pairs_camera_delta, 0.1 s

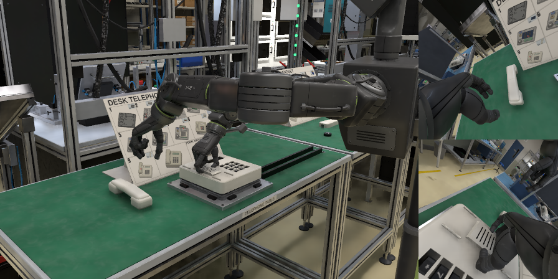R -7 98 1185, 1 96 29, -70 22 -68, 22, tips 14 15 91, 15 62 91, 5 38 53, -8 36 47, -18 35 43. L -158 39 1025, 2 95 30, 96 8 -29, 31, tips 13 -17 104, 20 -61 105, 5 -62 105, -8 -34 56, -18 -33 50. Base. Camera 506, 0 -96 -29

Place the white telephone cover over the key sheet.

R: position x=+0 y=+2 z=+1 rotation rx=+0.1 ry=+0.0 rz=+0.0 grip=-15 thumb thumb_x=+2 thumb_y=+16 thumb_z=-6 index index_x=+1 index_y=-15 index_z=-5 middle middle_x=+0 middle_y=+0 middle_z=+0 ring ring_x=+0 ring_y=+0 ring_z=+0 little little_x=+0 little_y=+0 little_z=+0 | L: grip=+1 thumb thumb_x=+0 thumb_y=+0 thumb_z=+0 middle middle_x=+0 middle_y=+0 middle_z=+0 ring ring_x=+0 ring_y=+0 ring_z=+0 little little_x=+0 little_y=+0 little_z=+0 | base forward=+0 left=+0 turn_left=+0.0
